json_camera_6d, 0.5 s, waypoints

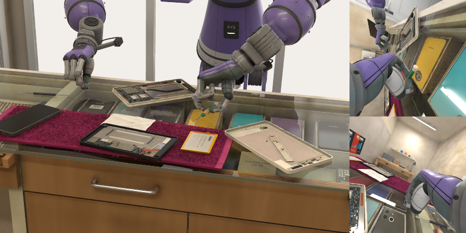R -236 -66 1436, 2 98 -20, -20 -19 -96, 0, tips 17 40 106, 19 53 108, 7 44 71, -10 41 63. L 79 -8 1394, -25 96 -13, 91 19 -38, 2, tips 18 -34 107, 20 -57 108, 6 -45 63, -11 -43 55. Camera 538, 2 -92 -39
{"right": {"position": [-0.236, -0.066, 1.436], "rotation": [0.979, -0.063, -0.195, -0.204, -0.193, -0.960], "gripper": 0.000, "thumb": [0.017, 0.040, 0.106], "index": [0.019, 0.053, 0.108], "middle": [0.007, 0.044, 0.071], "ring": [-0.010, 0.041, 0.063]}, "left": {"position": [0.079, -0.008, 1.394], "rotation": [0.342, 0.213, 0.915, 0.905, 0.188, -0.382], "gripper": 0.002, "thumb": [0.018, -0.034, 0.107], "index": [0.020, -0.057, 0.108], "middle": [0.006, -0.045, 0.063], "ring": [-0.011, -0.043, 0.055]}}

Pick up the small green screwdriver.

{"right": {"position": [-0.236, -0.067, 1.436], "rotation": [0.979, -0.063, -0.195, -0.203, -0.194, -0.960], "gripper": 0.000, "thumb": [0.017, 0.042, 0.106], "index": [0.019, 0.051, 0.107], "middle": [0.007, 0.044, 0.071], "ring": [-0.010, 0.041, 0.063]}, "left": {"position": [0.080, -0.028, 1.385], "rotation": [0.337, 0.216, 0.916, 0.907, 0.187, -0.378], "gripper": 0.000, "thumb": [0.018, -0.037, 0.105], "index": [0.019, -0.054, 0.106], "middle": [0.006, -0.045, 0.063], "ring": [-0.011, -0.043, 0.056]}}
